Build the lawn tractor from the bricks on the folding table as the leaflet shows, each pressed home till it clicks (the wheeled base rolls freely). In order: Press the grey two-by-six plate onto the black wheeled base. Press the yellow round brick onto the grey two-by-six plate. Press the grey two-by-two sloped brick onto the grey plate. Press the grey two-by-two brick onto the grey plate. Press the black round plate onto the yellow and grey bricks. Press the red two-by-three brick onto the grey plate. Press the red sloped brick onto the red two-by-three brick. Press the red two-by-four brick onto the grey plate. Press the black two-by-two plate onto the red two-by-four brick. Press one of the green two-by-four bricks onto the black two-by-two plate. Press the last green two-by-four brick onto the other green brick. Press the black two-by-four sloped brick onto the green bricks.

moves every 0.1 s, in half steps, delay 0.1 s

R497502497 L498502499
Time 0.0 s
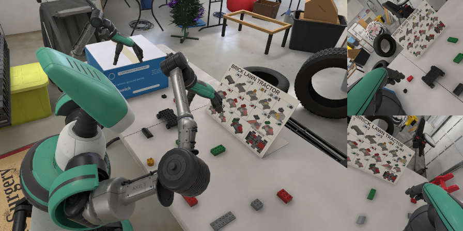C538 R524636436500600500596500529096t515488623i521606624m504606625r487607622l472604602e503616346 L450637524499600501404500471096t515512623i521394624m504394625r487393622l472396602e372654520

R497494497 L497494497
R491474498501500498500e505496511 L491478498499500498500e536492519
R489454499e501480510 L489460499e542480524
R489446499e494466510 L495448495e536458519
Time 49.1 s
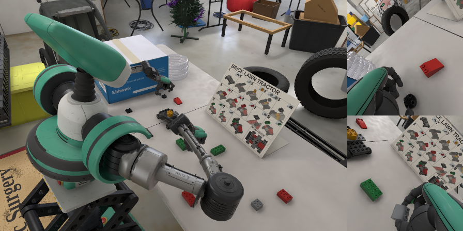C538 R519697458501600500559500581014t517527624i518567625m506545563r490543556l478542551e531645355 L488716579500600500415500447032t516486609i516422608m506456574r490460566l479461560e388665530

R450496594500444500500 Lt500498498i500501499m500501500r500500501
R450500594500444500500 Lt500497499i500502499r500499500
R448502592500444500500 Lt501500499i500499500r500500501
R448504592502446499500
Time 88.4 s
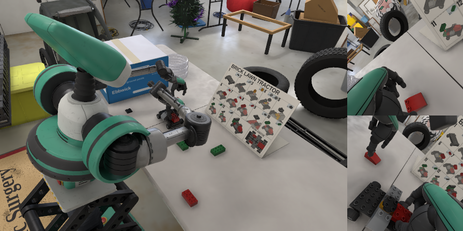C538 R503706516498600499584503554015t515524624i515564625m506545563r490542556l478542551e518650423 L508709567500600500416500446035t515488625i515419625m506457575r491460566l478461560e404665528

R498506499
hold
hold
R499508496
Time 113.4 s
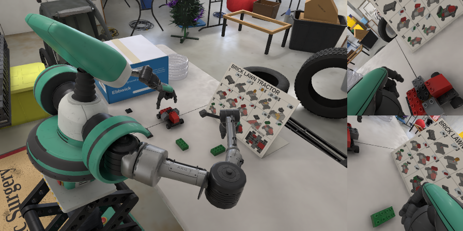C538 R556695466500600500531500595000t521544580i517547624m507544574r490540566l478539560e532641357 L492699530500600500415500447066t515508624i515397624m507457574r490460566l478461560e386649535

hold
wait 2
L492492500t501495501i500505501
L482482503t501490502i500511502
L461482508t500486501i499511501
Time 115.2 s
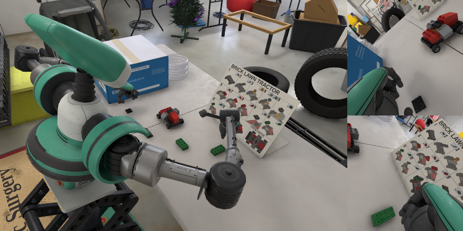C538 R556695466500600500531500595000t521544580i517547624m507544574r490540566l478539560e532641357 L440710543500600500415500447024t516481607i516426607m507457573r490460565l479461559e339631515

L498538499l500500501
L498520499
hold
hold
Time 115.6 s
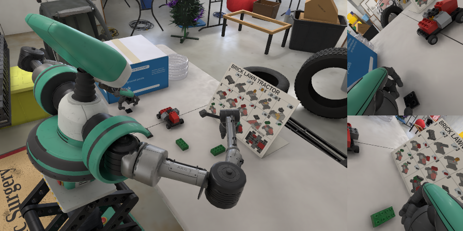C538 R556695466500600500531500595000t521544580i517547624m507544574r490540566l478539560e532641357 L440716543500600500416500446028t516483607i516422608m507457575r490460566l479461560e340633516

hold
hold
L495508497
L495516495
L495522495
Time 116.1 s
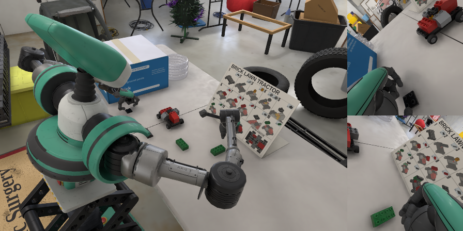C538 R556695466500600500531500595000t521544580i517547624m507544574r490540566l478539560e532641357 L440718543500600500416500446028t516483607i516422608m507457575r490460566l479461560e340633517

L495524495
L495520497
L498516499
L498512499
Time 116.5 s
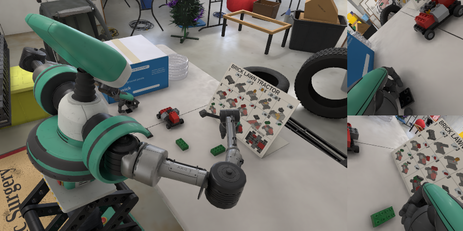C538 R556695466500600500531500595000t521544580i517547624m507544574r490540566l478539560e532641357 L439722542500600500416500446028t516483607i516422608m507457575r490460566l479461560e341634518

L498508499
L498506499
hold
hold
Lt501495500i501505500
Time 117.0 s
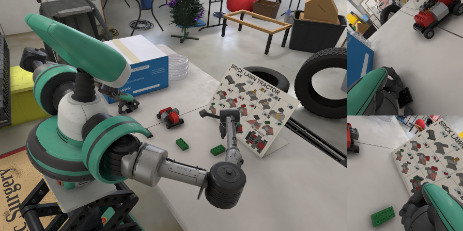C538 R556695466500600500531500595000t521544580i517547624m507544574r490540566l478539560e532641357 L439722542500600500416500446028t516483607i516423607m507457575r490460566l479461560e342634518

L498504499
hold
Lt500497500i500505501
Lt500498500
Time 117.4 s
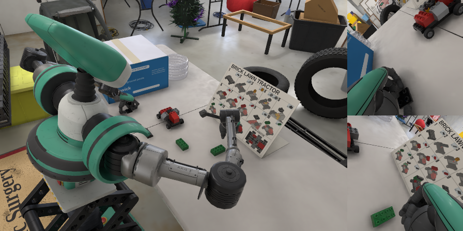C538 R556695466500600500531500595000t521544580i517547624m507544574r490540566l478539560e532641357 L440723542500600500416500446021t516479607i517428607m507457575r490460566l479461560e342635518

Li500505501
Lt501499500i501505500
Lt501497500i501505500
Lt501498500i500501500
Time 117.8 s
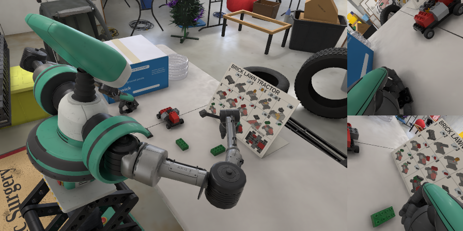C538 R556695466500600500531500595000t521544580i517547624m507544574r490540566l478539560e532641357 L440723542500600500416500446016t517477607i518433608m507457575r490460566l479461560e342635518

Lt500498499i500502499m500500499r500500499
Lt500496498i501504498m500500497r500500497l500500498
Lt500494498i501507498l501500497
Lm500500497r500500497
Lt500494498i501508498m500500497r500500497l501499497
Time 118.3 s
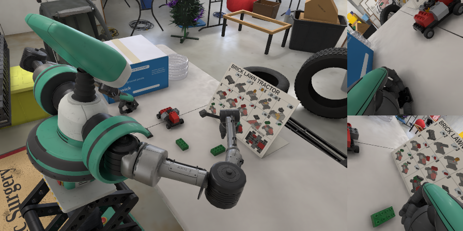C538 R556695466500600500531500595000t521544580i517547624m507544574r490540566l478539560e532641357 L439723542500600500416500446015t517475607i517433608m507457572r490460563l479461557e342634518

Li501508497m500500497r500500497
Lm500500497r500500497l500500498
Lm500500497r500500497l500500498
L498500499
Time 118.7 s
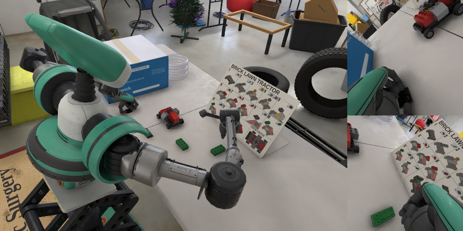C538 R556695466500600500531500595000t521544580i517547624m507544574r490540566l478539560e532641357 L440723542500600500416500446015t517475607i517433608m507457568r490460560l479460554e342634518

L498494499m500500497r500499497l500499498
L498486499
L498476499m500500497l500499498
L497464497
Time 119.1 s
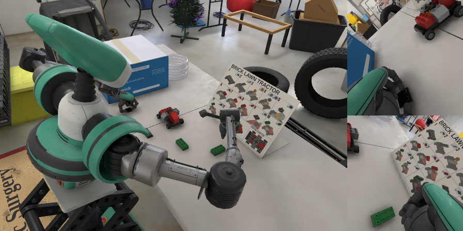C538 R556695466500600500531500595000t521544580i517547624m507544574r490540566l478539560e532641357 L439719542500600500416500446015t517475607i517433608m507457565r490459557l479459552e341633517

L497448497m500499498r499499499l500499499
L499432498
L502420499
L527424493t500494497m500499500r500498499
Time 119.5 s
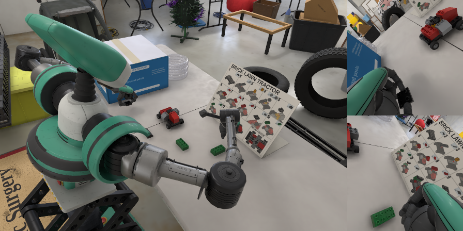C538 R556695466500600500531500595000t521544580i517547624m507544574r490540566l478539560e532641357 L440705542500600500416500446015t517475607i517433608m507456563r490459556l478458551e337629513

L568442482
L601468475
L617488473
L619498473
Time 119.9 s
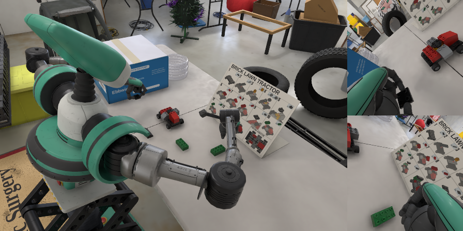C538 R556695466500600500531500595000t521544580i517547624m507544574r490540566l478539560e532641357 L460697538500600500416500446016t517475607i517433608m507455563r490457556l478458551e351639525

L615500472e639562556
L606502472
L595508475
L573520481
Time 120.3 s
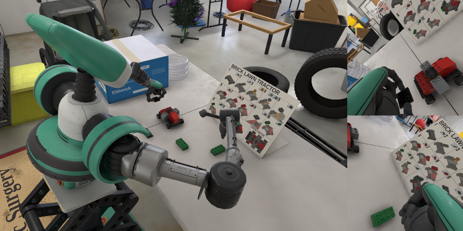C538 R556695466500600500531500595000t521544580i517547624m507544574r490540566l478539560e532642357 L483697533500600500416500446016t517475607i517433608m507455563r490457556l478458551e376649534

L552532486
L529538492
L510536497
L499526498
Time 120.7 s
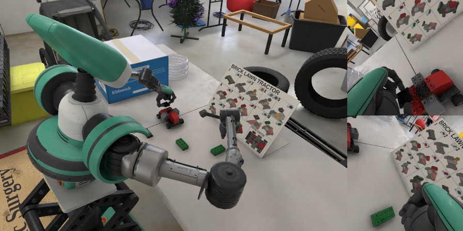C538 R557695466500600500531500595000t521544580i517547624m507544574r490540566l478539560e532642357 L492704531500600500416500446016t517475607i517433608m507455563r490457556l478458551e385654534

L498512499
hold
hold
L499504498
L501506496500502500500
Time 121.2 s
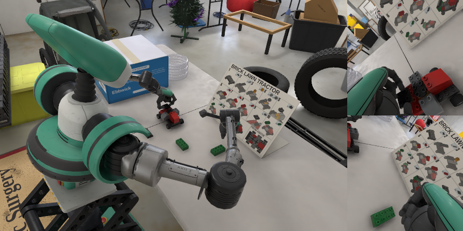C538 R557695466500600500531500595000t521544580i517547624m507544574r490540566l478539560e532642357 L492705531500600500416500446016t517475607i517433608m507455563r490457556l478458551e385655533

L501508496
L499508496
L497508497
L497506497
